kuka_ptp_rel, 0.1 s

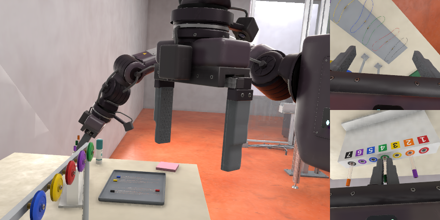R joints 26 114 -49 103 -42 -3 130, 414 -630 130, 41 -29 -87, 57 82 0, 6. L joints 149 -9 -139 82 -34 64 -171, 500 -41 305, 0 0 -100, 0 100 0, 110. Torso joints 747. Camera 740 222 397, -59 -79 -15, -81 59 6

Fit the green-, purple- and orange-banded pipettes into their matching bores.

R: PTP_REL {A1 -0.02, A2 -0.01, A3 0.12, A4 -0.16, A5 -0.16, A6 0.16, A7 -0.07}
R: GRIP(15.7)
